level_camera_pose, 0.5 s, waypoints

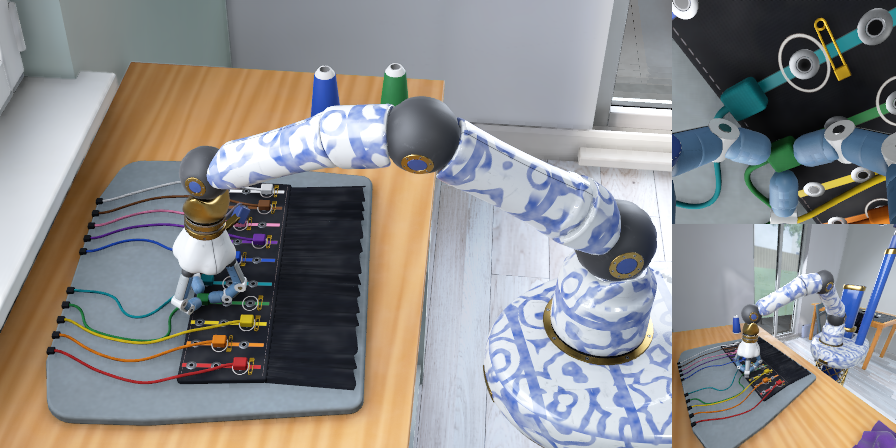R -223 1214 1198, -11 99 0, 45 5 -89, 18, tips 0 -18 132, 13 8 132, -16 9 132. Camera 1245, -1 66 75, 100 2 0
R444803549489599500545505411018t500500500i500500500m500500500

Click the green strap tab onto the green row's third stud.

R447801549489599500545505411003t500514491i482490485m520488484
